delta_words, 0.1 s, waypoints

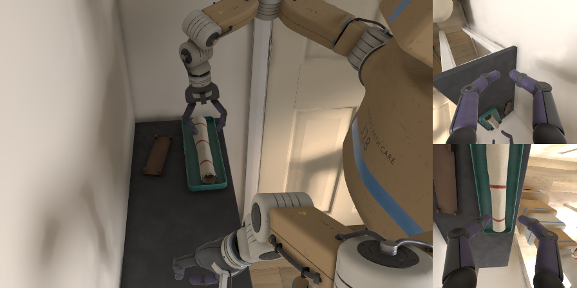R -27 707 963, 10 99 -6, 99 -10 13, 49, tips 0 -33 146, 0 32 146. L -55 699 470, -57 79 21, -82 -57 -6, 16, tips 0 16 146, 0 -16 147. Base. Camera 828, 0 62 78, 100 0 0

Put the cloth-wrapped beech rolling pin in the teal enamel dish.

R right 4 up 16 near 13 tipaway 0 close 1t500500500i500500500 L down 1 near 1 tipleft 1t500501500i500499500 B500500500
